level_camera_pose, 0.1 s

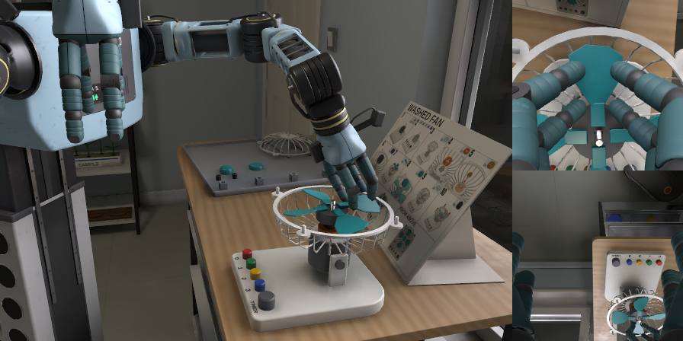R -174 112 485, 0 100 0, -25 0 97, 112, tips 19 -66 131, 19 66 131, -19 66 131, -19 -66 131. L 181 305 716, 39 92 8, 25 -2 -97, 19, tips 18 17 131, 19 -17 131, -19 -18 131, -19 18 131. Base. Camera 483, 0 34 94, 100 -1 0
R457528371500600500475500597112t500500500i500500500m500500500r500500500 L545576429539592508525498403019t500500500i500500500m500500500r500500500 B500500500

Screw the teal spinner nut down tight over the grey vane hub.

R456528371500600500475500597112 L546570435538592510530498405019
